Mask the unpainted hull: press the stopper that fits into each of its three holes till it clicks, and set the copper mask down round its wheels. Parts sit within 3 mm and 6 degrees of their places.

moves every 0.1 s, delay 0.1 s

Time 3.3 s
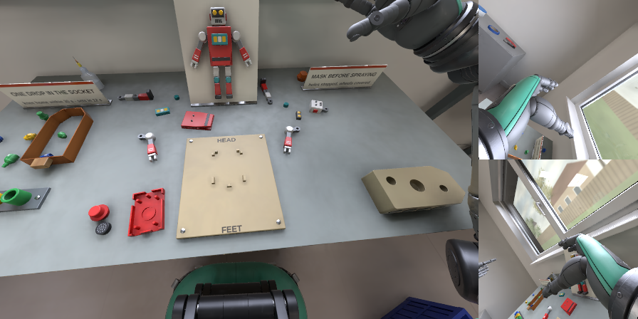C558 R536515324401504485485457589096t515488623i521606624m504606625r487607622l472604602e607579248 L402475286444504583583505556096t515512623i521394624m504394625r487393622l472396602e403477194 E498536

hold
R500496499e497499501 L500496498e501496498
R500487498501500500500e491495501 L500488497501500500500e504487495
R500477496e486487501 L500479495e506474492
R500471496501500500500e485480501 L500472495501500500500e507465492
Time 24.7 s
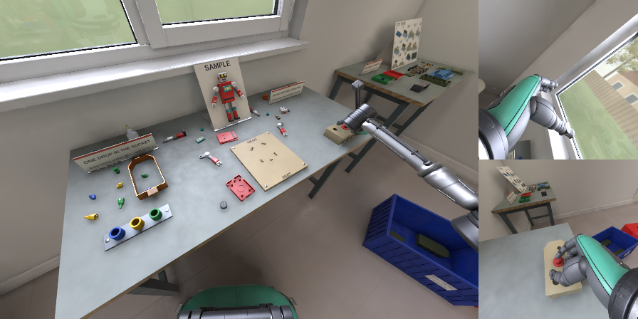C549 R611598391494571570599499510015t515525624i516568625m507543574r490540566l479539559e609566272 L401485302443503582582504557096t515512623i521394624m504394625r487393622l472396602e409474207 E498536

hold
R499515501i497500501
hold
Ri496501501
Lm500501500
Li498500500m500515500r500508501l500502501
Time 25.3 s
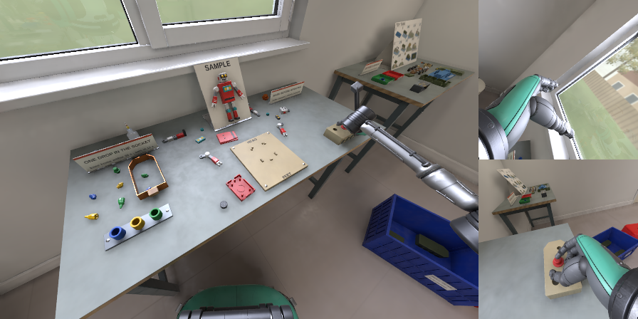C549 R612599391494570571599498510015t515525624i516567625m507543574r490540566l479539559e609566272 L401485302443503582582504557096t515512623i521394624m504394625r487393622l472396602e409474207 E498536

Ri496502500 Li496500500m500547485r500538496l502520507
Li495500500m501555465r502563471l505551498
Lm502540454r502552450l507561471
Ri496502500 Li498500500m502516465r502525452l505540452
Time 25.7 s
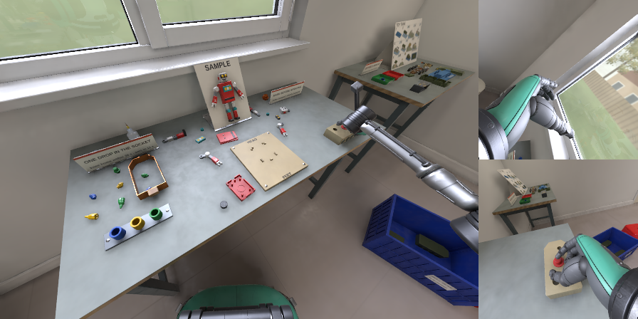C549 R612598391494570571599498510015t515525624i516568625m507543574r490540566l479539559e609566272 L401485302443503582582504557080t515512623i517394624m504440610r487435615l474421609e409474207 E498536

Lr501504474l502513463
Ll500499485
Ll501500498
R499513500i496502500 Lt500495501i500505501r500500499l500500497
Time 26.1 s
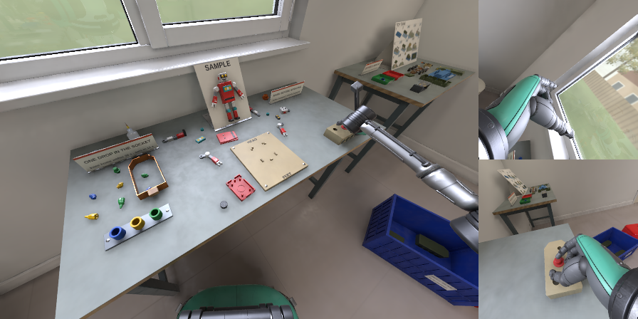C549 R612598391494570571599498510015t515525624i515568625m507543574r490540566l479539559e609566272 L401485302443503582582504557072t515512623i515394624m506456575r490460567l479461562e409474207 E498536

R499508500 Lt500489502i500511502
R500502500 Lt500488501i500512501
R500495500 Lt500487500i500513500
R501487495i497500500 Lt500490500i500511500
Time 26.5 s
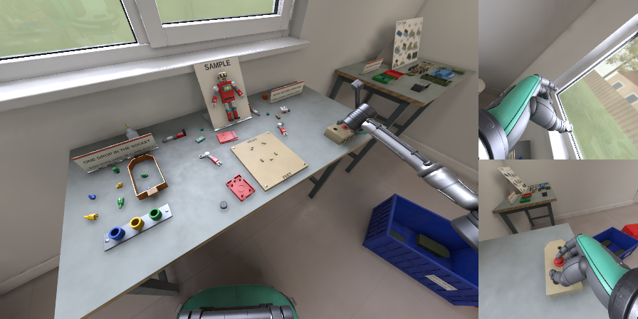C549 R611598390493572569599499510016t515525624i514570625m507543574r490540566l479539559e609565271 L401484302443503582582504557051t515499625i515409625m506456575r490460567l478461560e409474206 E498536

R502478488i498499500 Lt500489500i500512500
R502474476i500498500 Lt500488500i500512500
R503473465e526483474 Lt500489500i500512500
R504473458i501499500e530478467 Lt500491500i500512500
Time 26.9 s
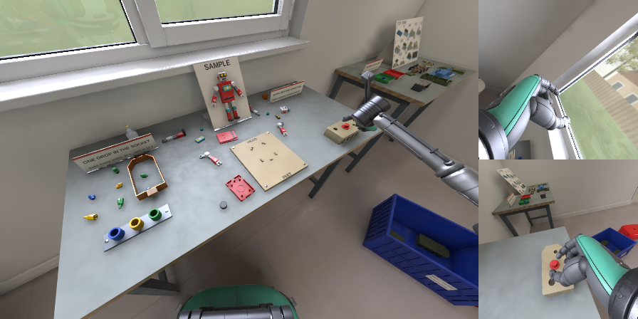C549 R611590384493572569599500510016t515525624i514569626m507543574r490540566l479539560e613563268 L401484302443503582582504557032t515486625i515423625m506456575r490460567l478461560e409474206 E498536

R505473455e529473464 Lt500491500i500505500
R504473454 Lt500499500
R504472453 Lt501487497i502515496m500500498r500500498l501499499
R503474453 Lt500499500i500502500m500501500r500500499l501500500
